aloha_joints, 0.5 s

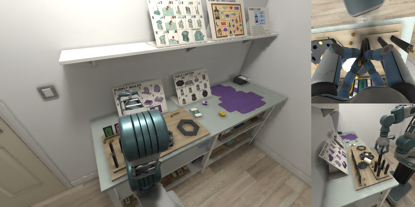R joints 4 16 -20 135 2 67 -49, 420 -95 184, -3 -1 -100, 90 44 -3, 15, tips 0 -22 155, 15 0 152, 0 12 152, -15 0 155. Torso joints 583. Base. Camera 8 107 751, 63 -52 -58, -64 -77 0
[0.076, 0.287, -0.353, 2.357, 0.042, 1.164, -0.862, 0.09, 0.000, -0.022, 0.155, 0.015, 0.000, 0.152, 0.000, 0.012, 0.152, -0.015, 0.000, 0.155, 0.583, 0.000, 0.000, 0.000]

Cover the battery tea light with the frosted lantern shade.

[0.080, 0.288, -0.336, 2.387, 0.038, 1.117, -0.861, 0.00, 0.001, -0.012, 0.150, -0.007, 0.000, 0.137, 0.006, -0.003, 0.142, -0.007, 0.000, 0.151, 0.583, 0.000, 0.000, 0.000]
